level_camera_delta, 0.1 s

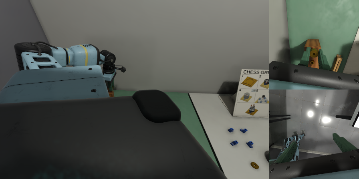R 459 192 -458, 0 100 0, 34 0 -94, 110. L -150 487 600, -1 100 0, -17 0 -99, 24. Base. Head 70 40. Camera 625, 0 64 76, 100 0 0

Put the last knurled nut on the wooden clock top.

R500500500 L498501501500500500476 B500500500
